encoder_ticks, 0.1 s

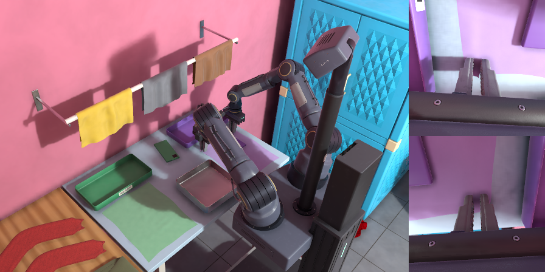R joints 16 60 14 74 -43 51 -71, 576 -252 13, 0 0 -100, 100 2 0, 9. L joints -18 77 9 58 -33 57 -47, 573 -42 13, 0 0 -100, -100 -2 0, 10. Torso joints 510. Base. Camera -486 996 1351, 54 -53 -65, -69 -72 2
2230,2734,2213,2890,1561,2634,1238,9,1847,2925,2150,2710,1669,2695,1508,10,510,0,0,2048

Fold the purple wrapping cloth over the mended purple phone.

2233,2733,2211,2899,1559,2626,1240,7,1847,2925,2148,2719,1668,2687,1512,7,510,0,0,2048
